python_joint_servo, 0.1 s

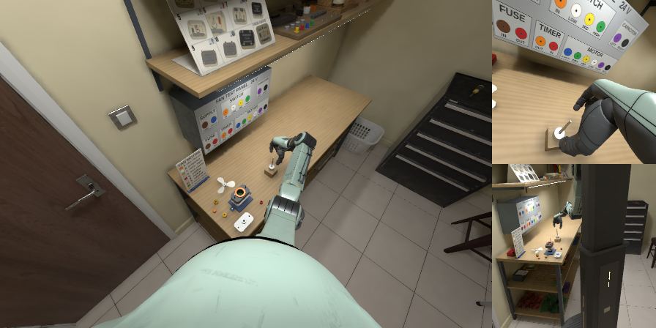R joints 18 38 57 32 -70 -42, 778 -91 178, -1 15 -99, 92 38 5, 44, tips 20 13 149, 20 99 150, 8 53 89, -13 48 79. Torso joints 783. Base. Head 5 52. Camera 106 6 956, 61 5 -79, 9 -100 0
arm.servo_j([0.310, 0.666, 0.998, 0.563, -1.225, -0.735])
arm.gripper.move(0.044)
arm.move_thumb(0.020, 0.013, 0.149)
arm.move_index(0.020, 0.099, 0.150)
arm.move_middle(0.008, 0.053, 0.089)
arm.move_ring(-0.013, 0.048, 0.079)
torso.move(0.783)
base.move(0.000, 0.000, 0.000)
head.move(0.087, 0.908)

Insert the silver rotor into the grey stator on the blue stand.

arm.servo_j([0.316, 0.691, 0.952, 0.567, -1.194, -0.741])
head.move(0.089, 0.908)
